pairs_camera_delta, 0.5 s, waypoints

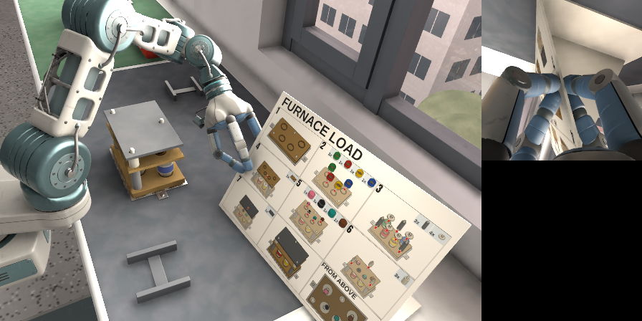R 13 7 851, 37 93 -3, 93 -37 3, 9, tips 0 -15 157, 12 0 157, 0 13 158, -13 0 157. Base. Camera 667, 6 -76 -64

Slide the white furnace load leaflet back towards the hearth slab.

position x=-57 y=-68 z=+75 rotation rx=+0.1 ry=+0.2 rz=+0.0 grip=-9 thumb thumb_x=+0 thumb_y=+3 thumb_z=-2 index index_x=-7 index_y=+1 index_z=-3 middle middle_x=+1 middle_y=-9 middle_z=-5 ring ring_x=+7 ring_y=+1 ring_z=-4 | base forward=+0 left=+0 turn_left=+0.0
